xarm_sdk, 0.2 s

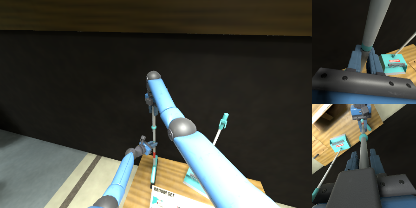R 713 15 753, 1 0 -100, 65 76 1, 30. L 715 13 444, 66 -65 -37, -70 -71 0, 18. Base. Head 0 34. Camera 119 0 1221, 82 0 -57, 0 -100 0
right.set_servo_cartesian([712.5, 15.4, 753.1, 179.6, 0.1, 139.6])
right.set_gripper_position(271)
left.set_servo_cartesian([715.1, 12.8, 444.4, -179.4, -68.1, -45.2])
left.set_gripper_position(161)
base.move(0.0, 0.0, 0.0)
head.move(0.1, 34.4)

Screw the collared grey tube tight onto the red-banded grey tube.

right.set_servo_cartesian([713.0, 15.3, 752.4, 179.7, 0.0, 150.2])
right.set_gripper_position(0)
left.set_servo_cartesian([715.0, 12.8, 444.3, -178.9, -68.1, -45.7])
left.set_gripper_position(2)
base.move(0.0, 0.1, 0.0)
head.move(0.3, 34.5)
